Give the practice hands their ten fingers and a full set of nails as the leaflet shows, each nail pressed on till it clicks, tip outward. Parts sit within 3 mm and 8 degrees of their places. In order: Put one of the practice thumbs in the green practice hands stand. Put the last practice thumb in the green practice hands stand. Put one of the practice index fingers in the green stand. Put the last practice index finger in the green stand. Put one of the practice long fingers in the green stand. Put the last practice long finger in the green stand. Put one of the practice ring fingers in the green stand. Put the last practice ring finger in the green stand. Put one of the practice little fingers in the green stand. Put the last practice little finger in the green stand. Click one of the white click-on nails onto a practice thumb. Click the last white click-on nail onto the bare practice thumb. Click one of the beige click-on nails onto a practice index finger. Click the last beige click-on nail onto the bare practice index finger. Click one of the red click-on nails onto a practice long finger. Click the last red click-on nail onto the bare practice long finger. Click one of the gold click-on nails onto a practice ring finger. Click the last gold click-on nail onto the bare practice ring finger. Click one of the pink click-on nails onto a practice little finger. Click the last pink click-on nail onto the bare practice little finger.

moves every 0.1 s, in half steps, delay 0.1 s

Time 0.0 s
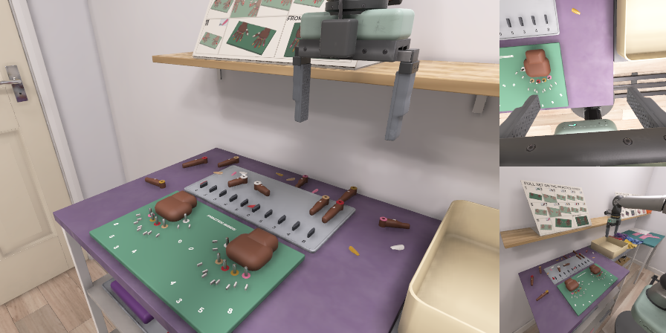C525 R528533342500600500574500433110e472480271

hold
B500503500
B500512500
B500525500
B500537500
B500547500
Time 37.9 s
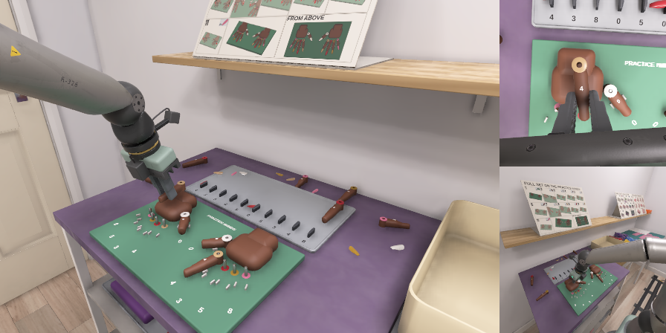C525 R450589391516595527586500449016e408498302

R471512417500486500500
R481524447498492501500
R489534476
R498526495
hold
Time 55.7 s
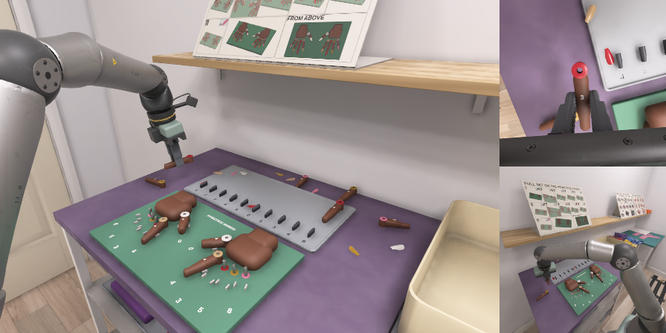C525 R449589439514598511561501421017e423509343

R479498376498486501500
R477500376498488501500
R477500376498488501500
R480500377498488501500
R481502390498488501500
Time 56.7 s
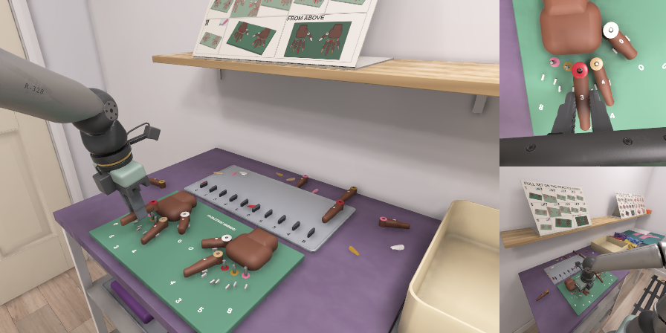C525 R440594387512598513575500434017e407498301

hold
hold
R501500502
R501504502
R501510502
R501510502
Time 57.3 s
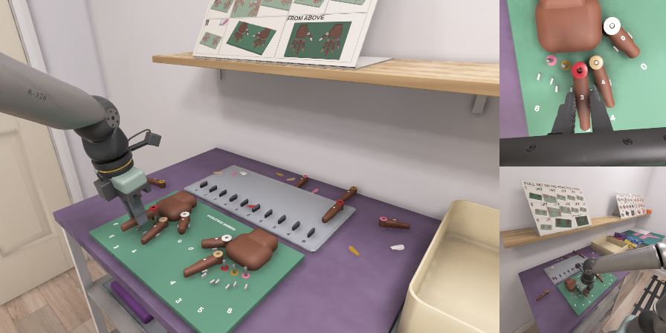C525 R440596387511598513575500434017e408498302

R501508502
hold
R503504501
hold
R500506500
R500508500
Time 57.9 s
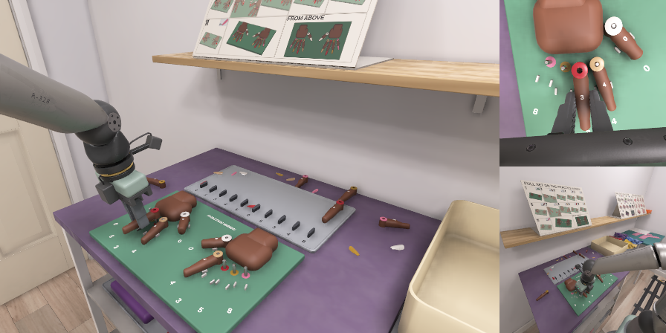C525 R440597387512598513575500434017e408498303

R500512500
R501512502
R500510500
R500510500
R500510500
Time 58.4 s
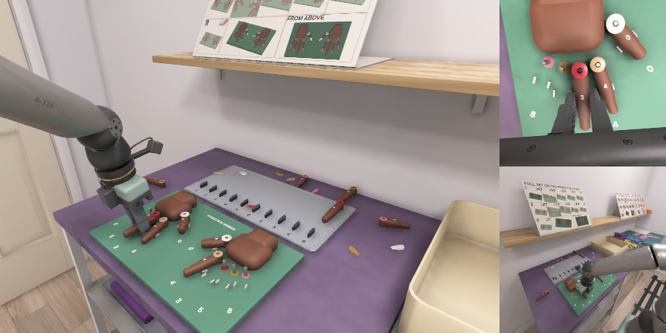C525 R440600387511598513575500434017e409498304

R501508502
R503508501500496500500
hold
R500500500500502500500
hold
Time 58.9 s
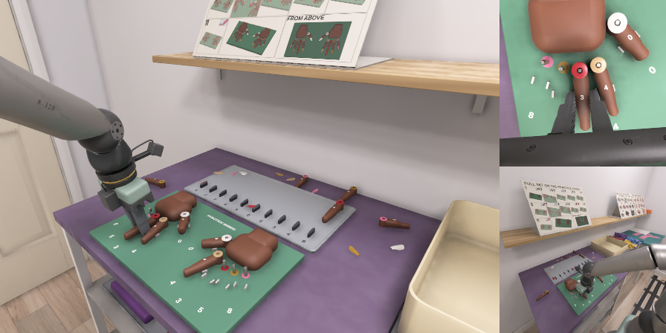C525 R440601387511599513576500435017e409498304

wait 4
R498502501
R498504501
R498506501
hold
hold
hold
R500506500
hold
R497506499
R496506502
hold
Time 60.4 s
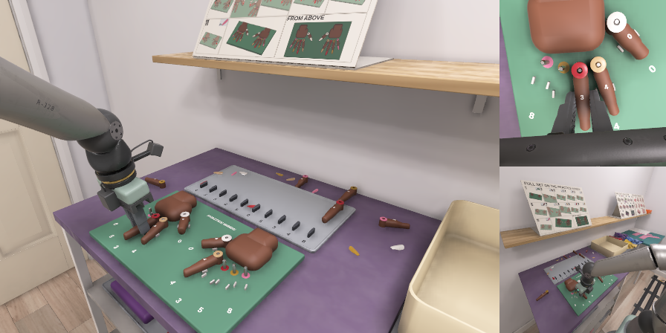C525 R440601387511598513575500434017e409498304

R499506503
R500506504
R502506504
hold
R503506501
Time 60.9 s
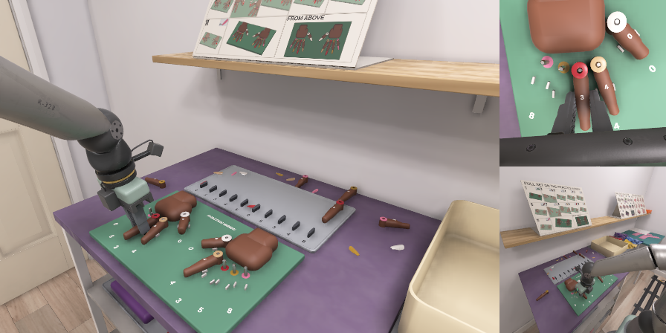C525 R440601387511599513575500434017e409498305

hold
R504504500
hold
R501506497
hold
hold
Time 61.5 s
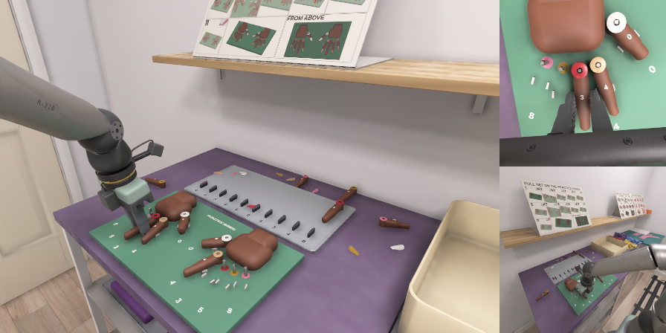C525 R440601387511598514575501434017e409498304

R498506496
R496506495
R495506498
R496506500
R495508502
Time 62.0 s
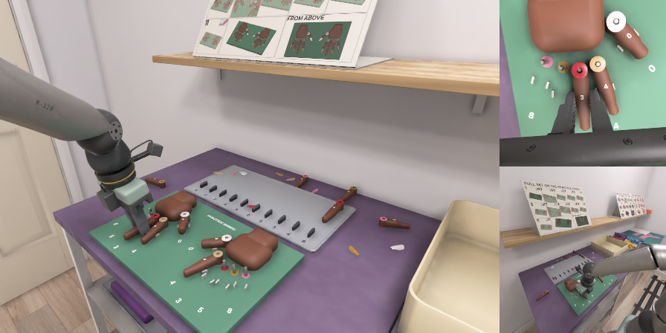C525 R440601387512598514575500434017e409498304

R493506503
R494506505
R496506506
R495506509
R497506508
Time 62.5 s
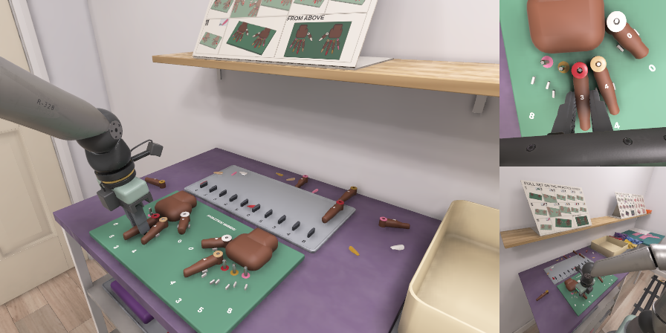C525 R440601387512599512575500434017e409498305

R500506509
R501504508503500501500
R502504504502504499500
R503504501502506499500
R501504497
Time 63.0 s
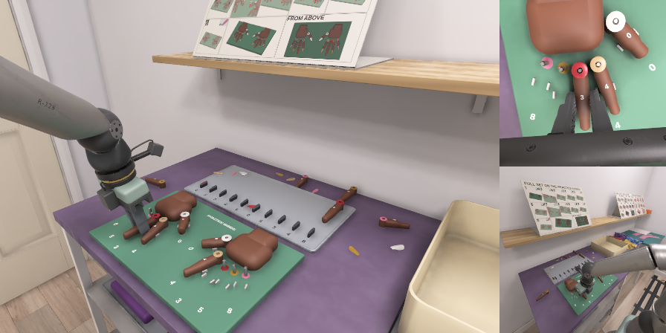C525 R440601387512599513573500432017e409498305

R501504497500504500500
R500506496
hold
R500506496500498500500
R501506497
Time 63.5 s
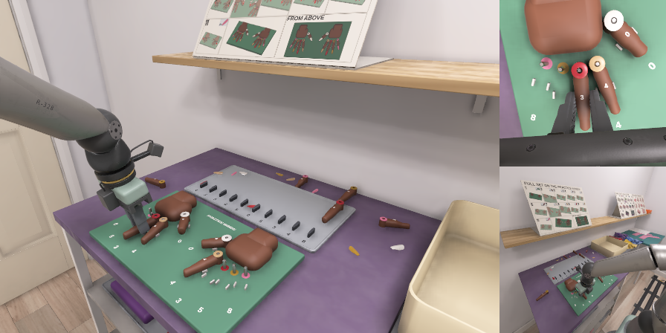C525 R440601387512598514573501432017e409498304

R503506497497498499500
R502506495
R504506494
R506506495
R506506493
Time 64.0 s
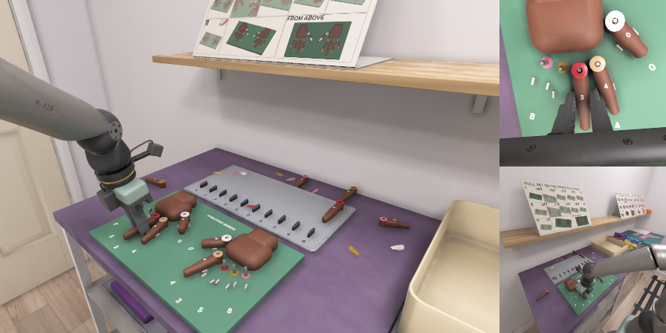C525 R440601387511598514574501433017e409498304

R505506491
R506506489
hold
R500500500500500500500
hold
hold
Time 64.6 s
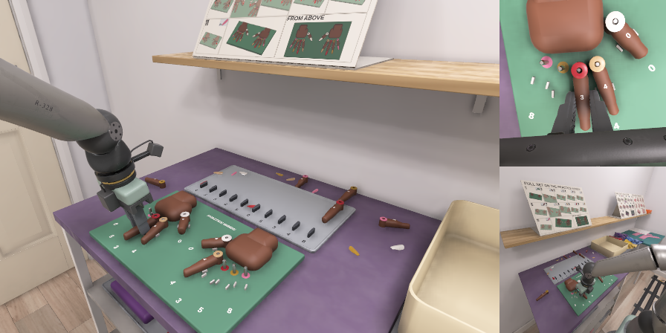C525 R440601387511598514575501434017e409498304

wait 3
R501502497
R502506499
R500508500
hold
hold
R502506499
hold
R499506498
hold
R498506501
hold
R501506502
hold
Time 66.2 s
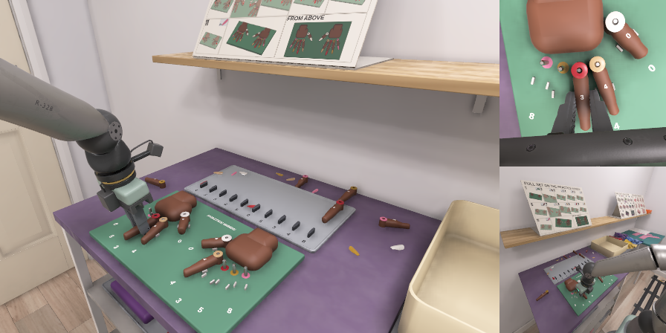C525 R440601387511598514575501433017e409498304

hold
R503506501
hold
R504506500
R504506498
R503506497
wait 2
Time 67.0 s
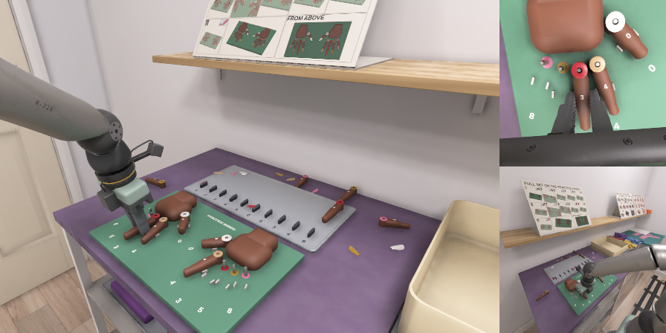C525 R440601387511598514575501434017e408498304

R499506494
hold
R498506496
R497506497
hold
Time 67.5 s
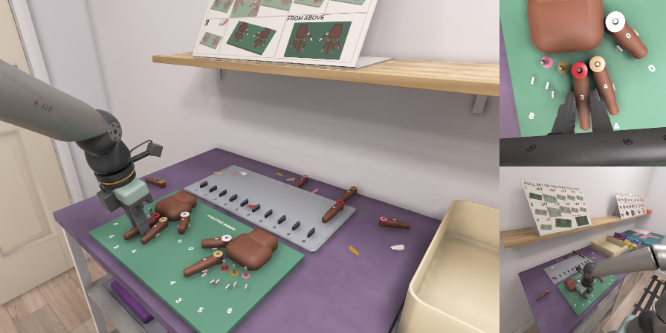C525 R440601387512598515575501433017e408498304

R495508498
R496508500
R496506502
R497506503
hold
R498506505
R501506506
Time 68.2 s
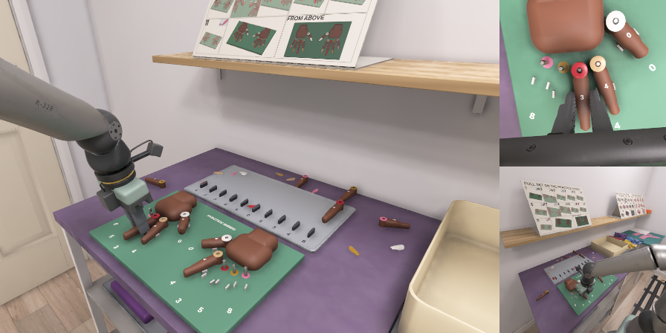C525 R440601387511598514574501433017e409498304

R503506507
R505506506
R507506506
R507504506
R509504505
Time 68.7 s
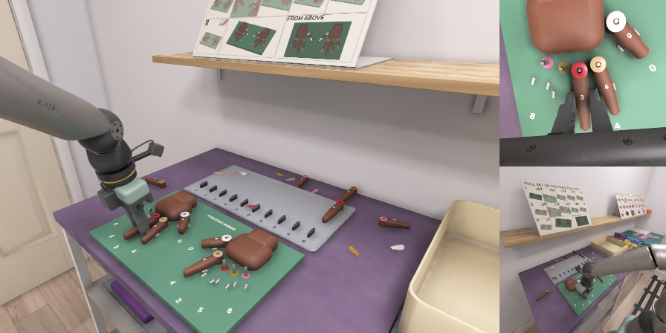C525 R440601387511599513574501433017e409498305

R510504502
R506504499502502499500
R504504498502504499500
R501506497
R497506499
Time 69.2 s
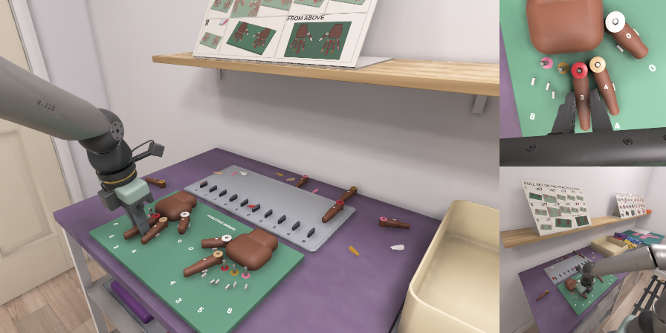C525 R440601387511598514574501433017e409498304

R497506497500500500500
R496506500500496500500
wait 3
R497506499
R496506495
R496506495500498500500
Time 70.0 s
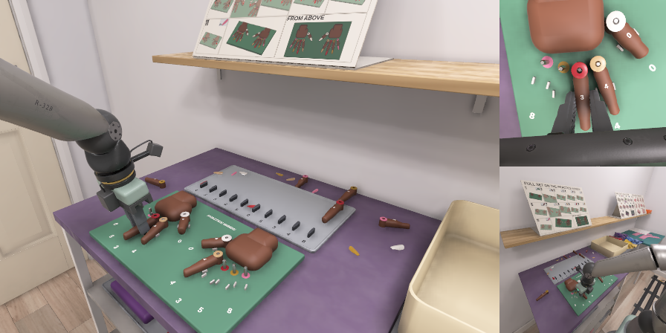C525 R440601387512598514575501433017e408498304

R493506494
R492506493
R491506491
R500500500500500500500
hold
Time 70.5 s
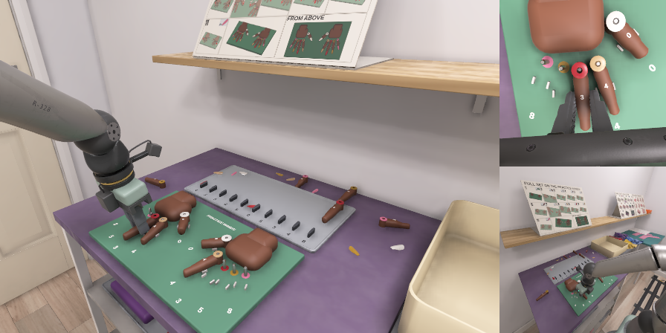C525 R440601387512598515575501434017e408498303

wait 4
R500502500
R500506500
R500508500
hold
hold
R500506500
hold
R499506498
hold
R498506501
hold
R499506503
R501506502
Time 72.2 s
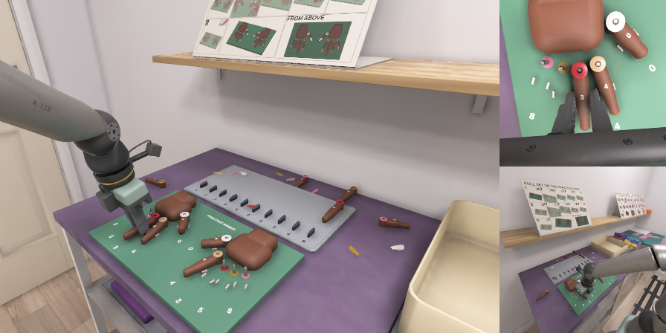C525 R440601387512598515575501434017e408498303

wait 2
R503506501
R504506500
R504506498
R501506497
R503506497
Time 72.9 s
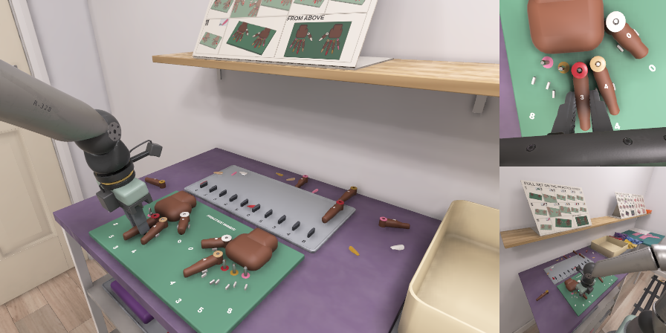C525 R440601387512598515575501434017e408498303

R502506495
R500506496
R498506496
hold
R497508497
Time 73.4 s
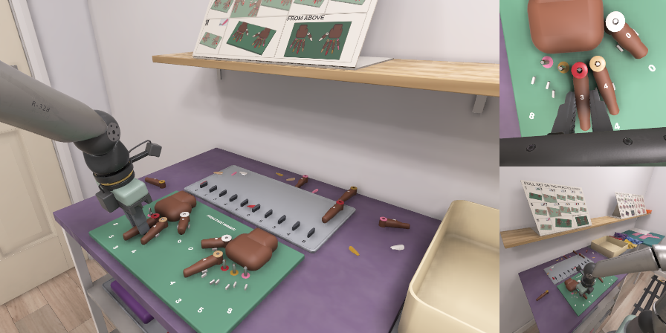C525 R440601387512598515575501434017e408498303

R495506498
R494506501
hold
R495508502
R495506504
R496506506
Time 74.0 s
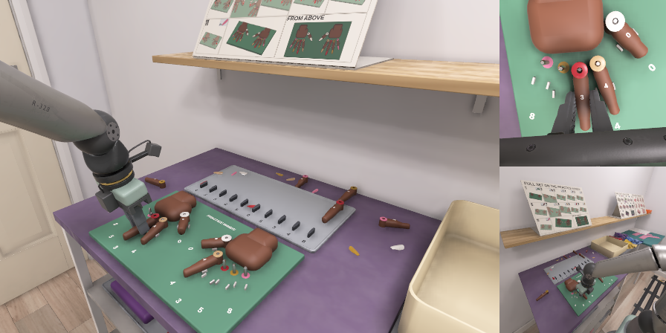C525 R440601387513598515574501433017e408498303

hold
R499506507
R500506509
R501506508
R502506505
